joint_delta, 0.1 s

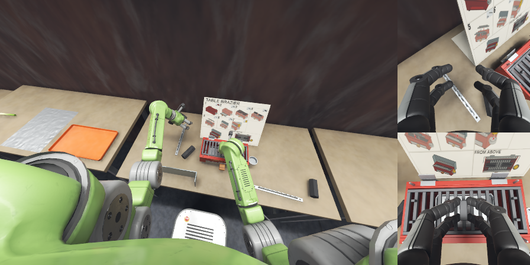R joints -22 -28 53 81 17 -93 138, 515 -73 115, 50 1 -86, 1 -100 -1, 7, tips 18 -12 146, 18 11 146, -18 12 146, -18 -12 146. L joints 12 -5 62 46 57 -96 68, 633 193 160, 44 -38 -82, -65 -76 1, 43, tips 19 30 146, 18 -29 147, -18 -29 147, -18 29 147. Torso joints 802. Base. Camera 105 14 819, 57 11 -81, 18 -98 0

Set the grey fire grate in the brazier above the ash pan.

R499504484491487528493493t500524487i500466478m500469481r500533480 L500499501501500499501499t500500500i500500500m500500500r500500500 B500500500
